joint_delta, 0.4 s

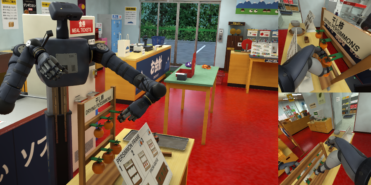R joints 45 26 -15 143 31 -109 92, 482 -131 522, 44 65 -62, 86 -51 8, 96, tips 15 -12 123, 21 106 124, 4 106 125, -13 107 122, -28 104 102. L joints 57 31 -46 62 106 -86 -18, 561 134 295, -58 -38 -72, -58 81 4, 36, tips 15 -22 124, 24 -73 125, 6 -72 125, -10 -42 56, -22 -41 51. Torso joints 827. Base. Camera 1726 -491 771, -82 50 -25, 51 86 3

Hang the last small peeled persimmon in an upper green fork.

L481509501551497516527485t501484496i499509498m500507497r500500501l500500500 B500500500
